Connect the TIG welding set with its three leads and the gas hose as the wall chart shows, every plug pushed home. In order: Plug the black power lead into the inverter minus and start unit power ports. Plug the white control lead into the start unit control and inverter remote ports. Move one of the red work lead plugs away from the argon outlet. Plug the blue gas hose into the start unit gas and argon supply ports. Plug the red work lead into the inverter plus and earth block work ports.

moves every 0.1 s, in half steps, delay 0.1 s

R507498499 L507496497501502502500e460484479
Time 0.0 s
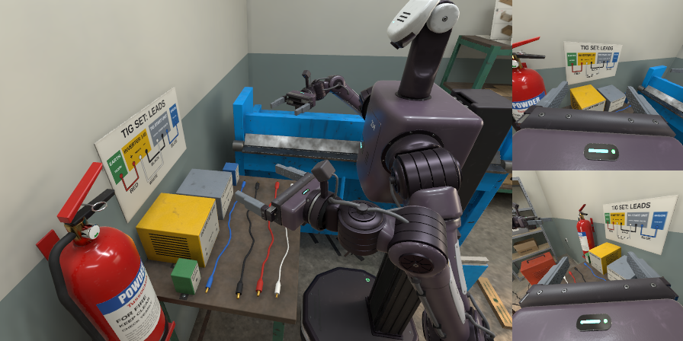C535 R525593484428512432432505573110e646624515 L500583358427512567568496574110e601635307

R510482500 L513476500e455480480
R507474499497498503500e467460539 L507472497e466462476
R506462498e467446539 L506460495e471446474
R509452498e466438540 L509448495501502502500e467438472
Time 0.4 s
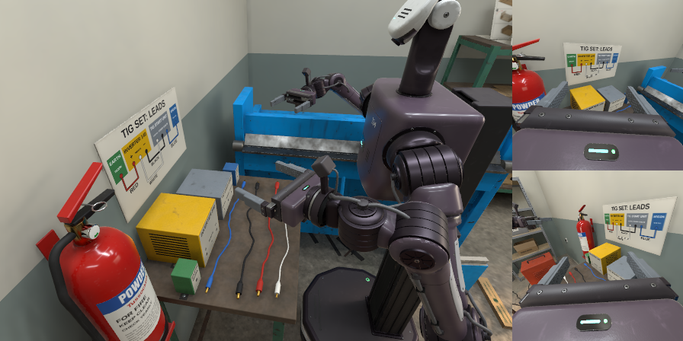C535 R525589484428511431431506572110e645623515 L501578359428510569569497572110e599634308

R510450500e467434542 L511446494e467436472
R509454498e469436541 L509454495e474440477
R509466498e471440537 L510466497e482448484
Re472456538
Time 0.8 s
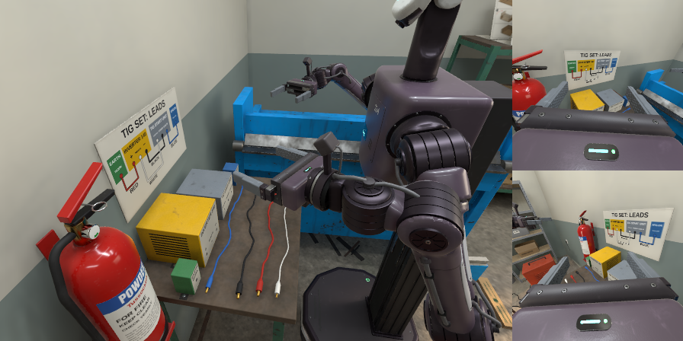C535 R525580484428511431431505572110e645614515 L501569359429510569569497572110e598625307

hold
hold
R509494498500498503500
R509494498
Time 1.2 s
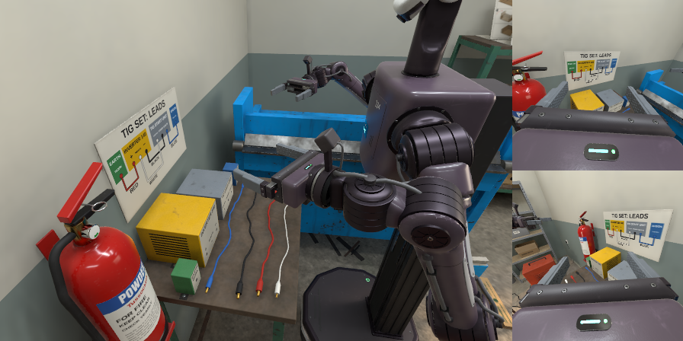C535 R525579484428511431431506572110e646611514 L501568359429510569569497572110e599623308

B500501500
B500508500
B499519500
B498532500
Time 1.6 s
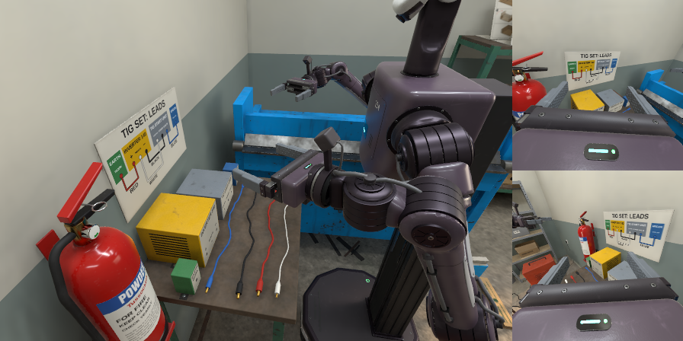C535 R525579483428511431431506572110e646611513 L500568358428511569569497572110e599623307

B498543499
R525482464 L523482446 B498552499
R529476463499496506500 L523462420504490515500 B498556501
R530476489 L521442424500482523500e462464453 B497559503
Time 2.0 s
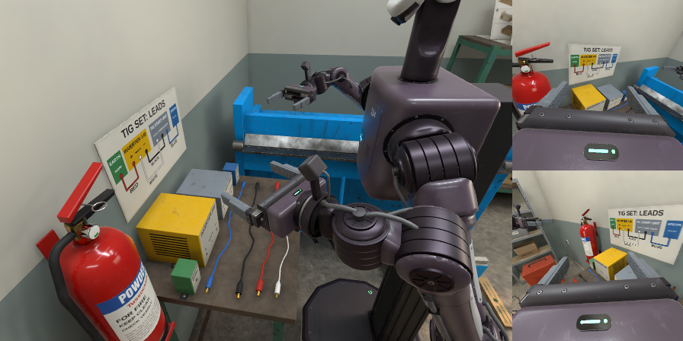C535 R521580464428512432432507573110e646613494 L496572344434513574573491567110e598624292

R520484528498498510500 L512438457496482524500e456462448 B487569508
R515476547499502511500 L518442475e439468454 B476574504
R527462517503504513500 Le430476461 B482563487
R519458513 L529450459497494518500e434476466 B491543491
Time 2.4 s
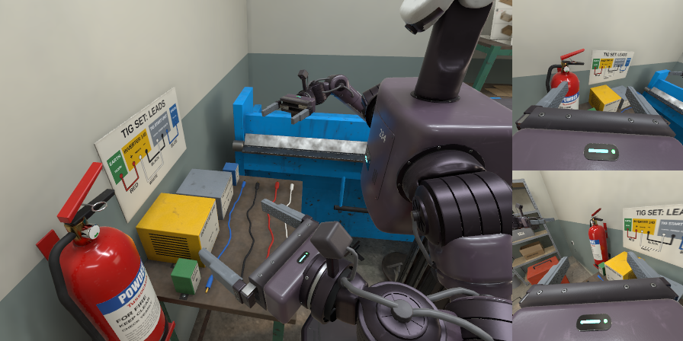C535 R520581438430510429430507571110e640613470 L495569313429510569569495572110e595625270

L484470490496496508500e448476470 B497522503
R431530533494496492500 L428520554497506490500e474478475 B504504505
R421548530496498488500 L419550581497508484500e518480475 B510493492
R460532517498500491500 L459538551498500488500e546484481 B516487475
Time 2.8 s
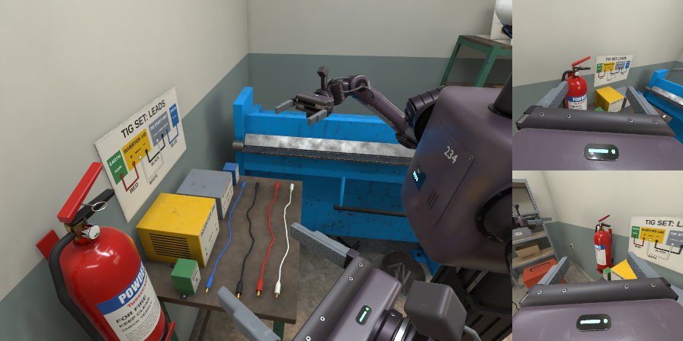C535 R523577430428508431431503572110e637608464 L498565302429507570570499572110e586621252

R507502492 L504510502 B519483457
R523492481503502500500 B519481445
B518481442
R500500497500500500500 B518482446
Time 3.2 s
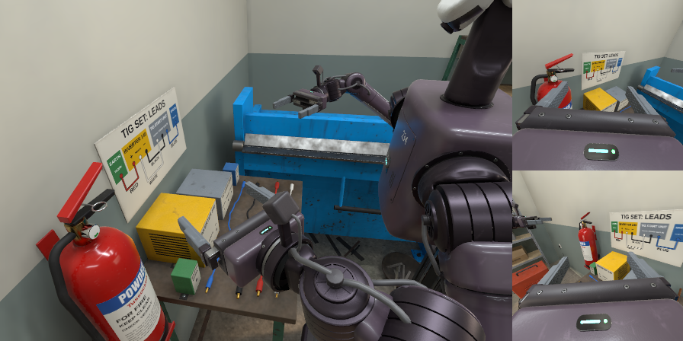C535 R526579452419510442442505582110e644608469 L484568331438510578578498562110e573619261

B515485458
B510488473
hold
hold
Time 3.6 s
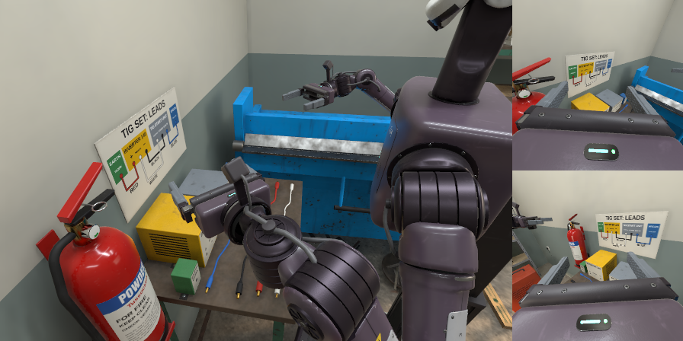C535 R532578464413510451451504587110e654608472 L477568348447509585585497553110e555618274

hold
hold
hold
hold
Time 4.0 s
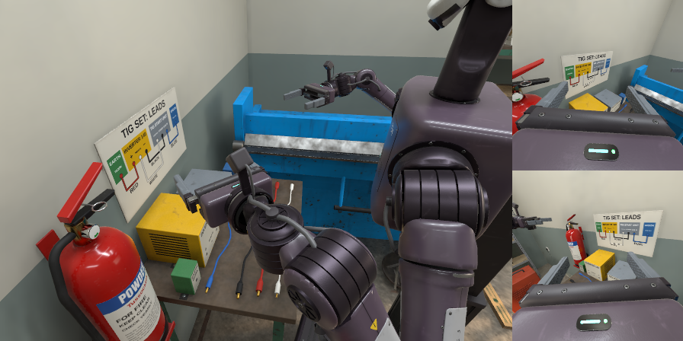C535 R533578466413510451451505587110e654607473 L478568351447510585585497553110e555618274

hold
hold
hold
hold
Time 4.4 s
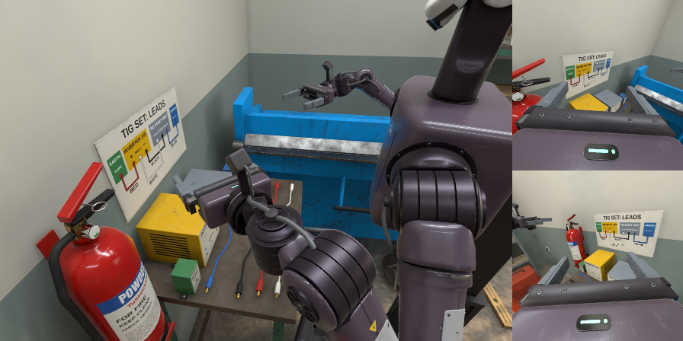C535 R532578466413510451451505587110e654608473 L478568351447509584585497553110e555618274

R495514509502504496460 L495510504497496497460
R488526520504510492460 L488522504495492494460
R478542533506518488460 L479538506492488491460
R470556542509524482500 L472552507490484485500
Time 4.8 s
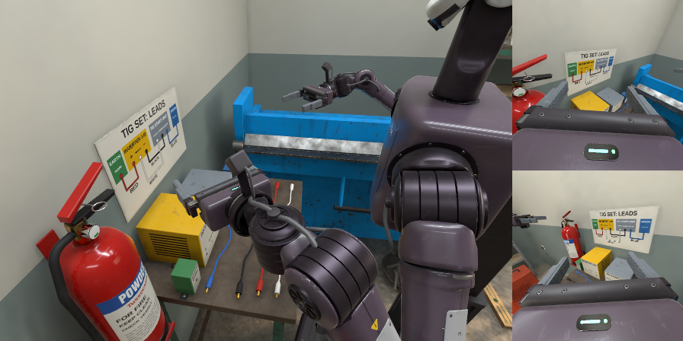C535 R531582469411514456456505590106e654607473 L477571350444513582582496557109e555618274

R467566548508528478460 L469558507488482482460
R466568550507530477460 L469560507489480480460
R469568551507530477468 L469562507489480480465
R472566551505530475500 L472560507489482480500
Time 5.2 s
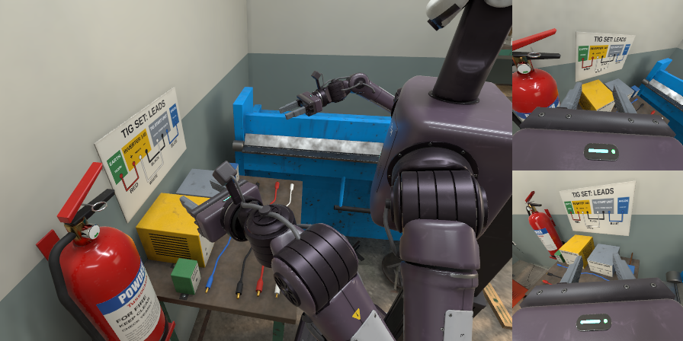C535 R524595478408531476477504597049e654604475 L471583351436527572573490568051e555616271

R478566549503530475500 L477558506492482481500
R485564545501530476500 L479558506492480481500
R494564541501530476500 L485556507492480481500
R500562538501530476500 L488552507494480479500
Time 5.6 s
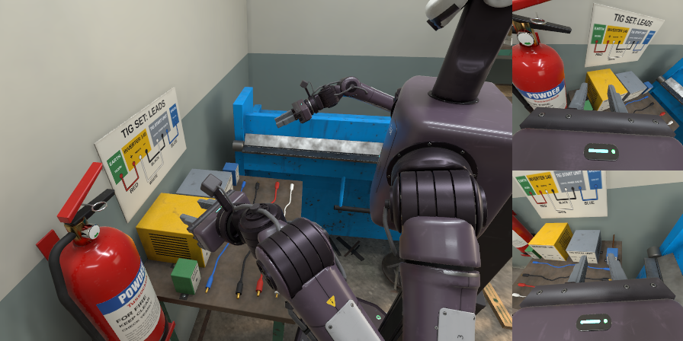C535 R520609488412548498500504600038e652599481 L466596351432541560560485579038e552612268

R505560537498530476500 L491552508494480479500
R506560536497530477500 L490554510496482480500
R506560533495530478500 L492554512496482480500
R505558529495530478500e462422551 L493550513496482480500
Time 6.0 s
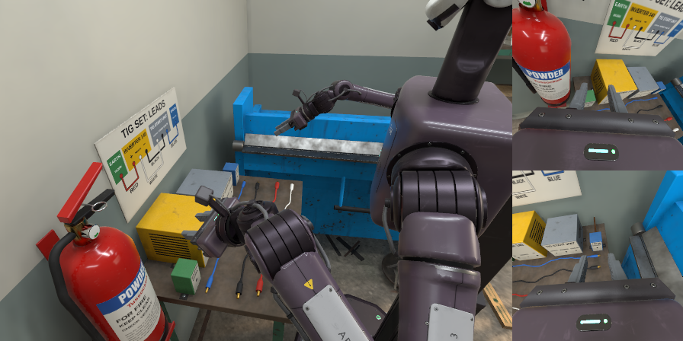C535 R521623496426564517526504597038e647591488 L464609351431555547543479588038e545605265

R508546522495524481500e462416549 L494540512497486484500
R513536513494518487500e466424535 L496528514500488487500
R517532512496518488500e473452527 L500524516500490490500
R519532511496518488500e466500515 L501526517500490490500e499510506
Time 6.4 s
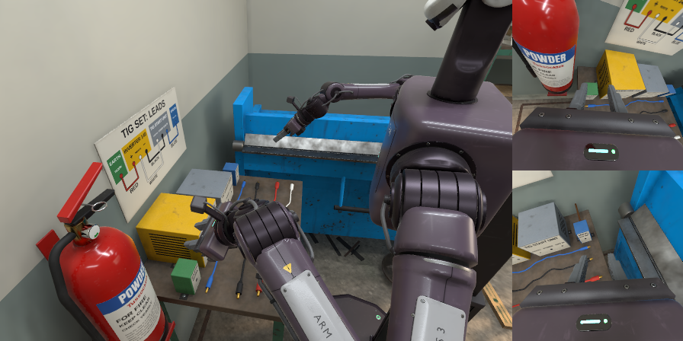C535 R522630498436573526540503592038e643580494 L463616352432562540532476591038e540601265

R518538509493524485500e455550505 L501534520501484486500e493510511
R518550503491528482500e442580498 L499544521502480483500e484504515
R514552499488528482500 L499548521502478480500
R513554494486530483500e427570495 L501550520502476480500
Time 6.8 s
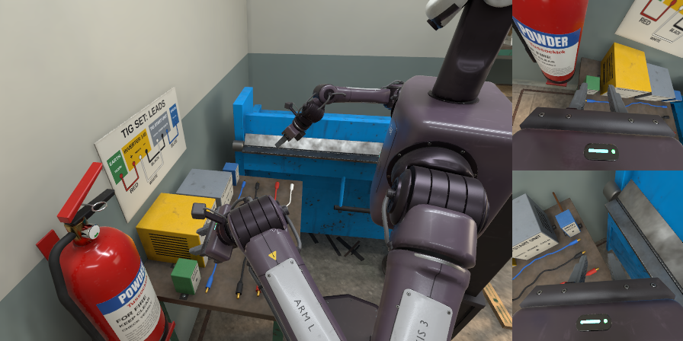C535 R526640499453582533560502580038e633590495 L464626355435569531515472595038e531601270

R510552490487532484500e420546500 L504550520502474480500e475506520
R506550485489532486500e417518508 L504550520502472483500e474498519
R503546482487530487500e419486517 L504546520501472486500e477498519
R503542482487528490500e421464520 L504542520501474486500e475480507
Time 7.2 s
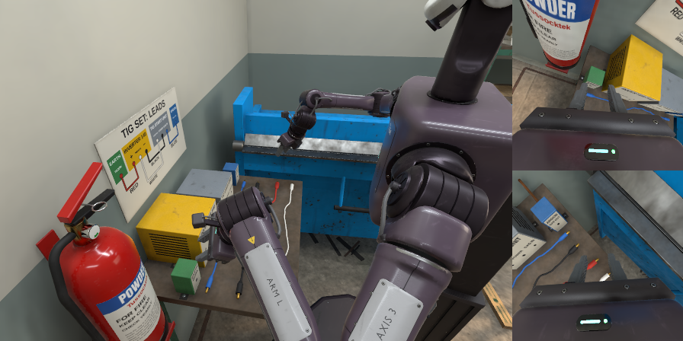C535 R527648496467588535575502566038e622594496 L464635357438576522495469595038e524605277

R502540483490528490500e423464516 L504540520503474487500e465450495
R498540481491528492500e422474509 L504540517501474489500e455432492
R492538481492526493500e423482503 L503540516501472489500e450430502
R487534484495522497500e426488498 L503536513500472490500e451426509
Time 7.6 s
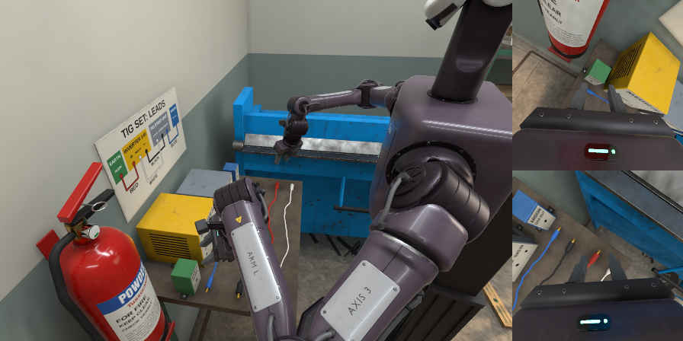C535 R527656492480592534588501548038e610585500 L465644361442580511475469592038e514599284

R486532486495522497500e431494494 L505536509498474491500e457428514
R485530484496522498500e430498490 L505536506497474493500e461430521
R482530484499520498500e430500487 L507538505495472494500e461430534
R479530486499520498500e429502483 L507538505495470494500e464434545
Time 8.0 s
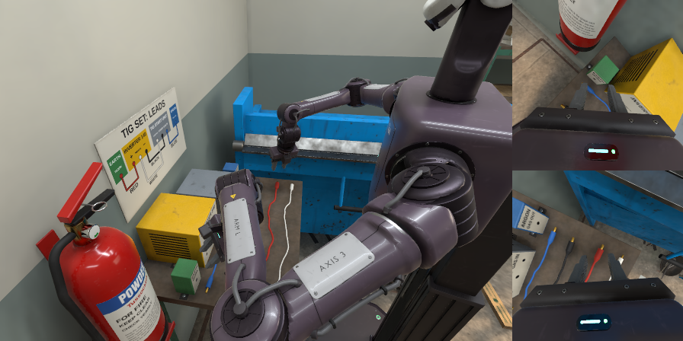C535 R524662488487593534595501533038e599583499 L465651363445583500455470584038e501585293

R474530490500520500500e428504478 L509540505494468492500e468436556
R471532493503520500500e425506474 L509540505492466493500e473444565
R469530494506520501500e422506468 L512540506493464495500e481454572
R468528495508520501500e423504465 L517540505491462495500e487466573
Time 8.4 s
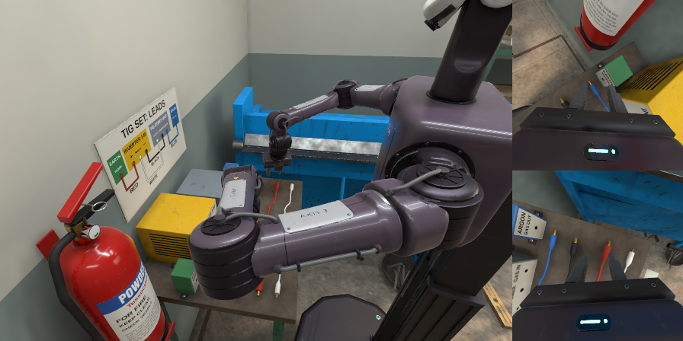C535 R518668485493593537598500518038e587583496 L466659363450585482434476571038e492572311

R468526498508518501500e424502461 L521536504489462493500e494474575
R470526501510516500500e428504458 L525536503489464493500e501482568
R470522504513514500500e428502455 L528532506488466494500e505490563
R470520504514514501500e428500450 L532532508488466494500e508500561
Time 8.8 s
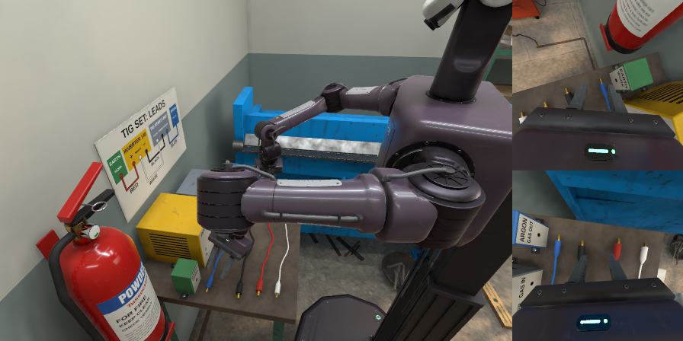C535 R510673484499589546600500503038e571584488 L472668363463584461414485549038e491566337

R471518505516512500500e430500446 L538530508488464492500e513504557
R472516507514512499500e431500440 L542530510487464490500e516508554
R473516509514512499500e434500438 L544528513487466490500e517512550
R475514510516510500500e439502434 L544526516487470490500e518514545
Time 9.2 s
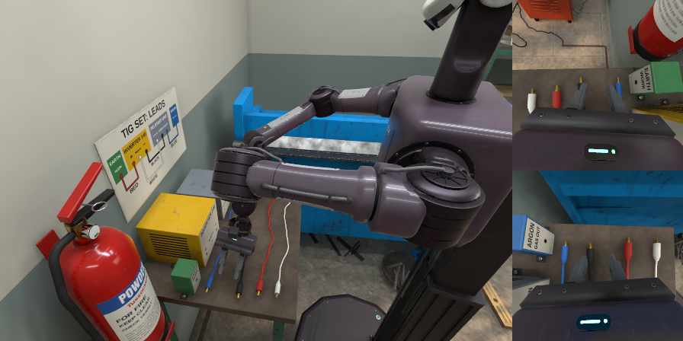C535 R505676485503584554600500494038e562584481 L480673364479582447404493528038e494567349

R479510506513508500500e452506441 L534520514491476492500e513512528
R487508503509506498500e464506452 L523514510495484494500e509508511
R495506504 L512510506497492497500
hold
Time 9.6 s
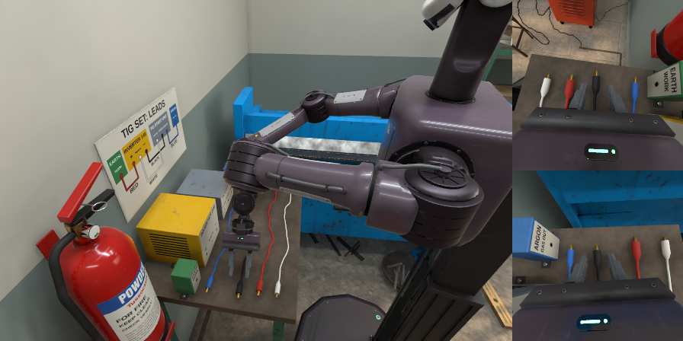C535 R501677486507579561599500488038e554585471 L487677366493580440401500512038e499571360

hold
hold
hold
hold
